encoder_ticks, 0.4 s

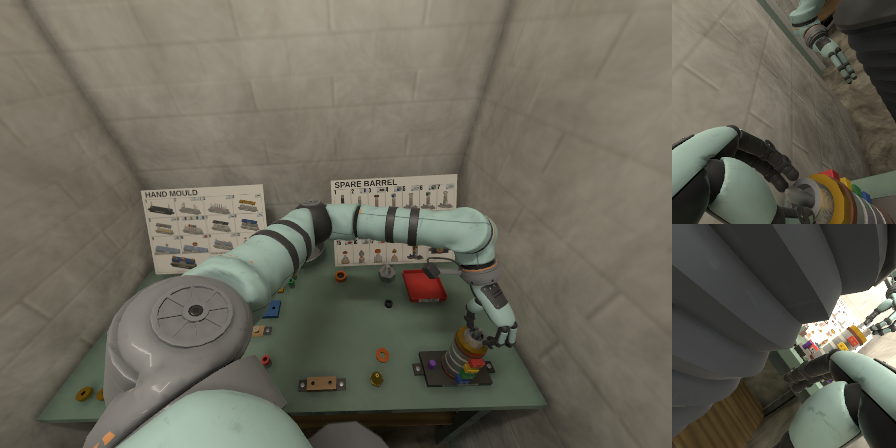R joints -48 20 -5 132 89 -59 -66, 155 -175 12, 24 27 -93, 51 78 36, 81, tips 13 -10 103, 18 89 104, 3 90 105. L joints 66 43 -58 99 122 -80 -20, 419 32 187, 0 0 -100, 25 97 0, 24, tips 13 -20 104, 20 -57 105, 5 -58 105. Torso joints 296. Base. Head 45 36. Camera 91 62 637, 53 57 -63, 70 -71 -5
1501,2274,1992,3551,3061,1375,1301,81,13,-10,103,18,89,104,3,90,105,2804,2536,1389,3177,3437,1137,1818,24,13,-20,104,20,-57,105,5,-58,105,296,0,0,2048,2559,2458

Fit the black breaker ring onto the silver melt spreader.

1501,2273,1991,3551,3059,1375,1301,81,13,-10,103,18,89,104,3,90,105,2817,2612,1420,3198,3517,1096,1807,35,12,-15,104,20,-63,105,5,-64,105,296,0,0,2048,2558,2458
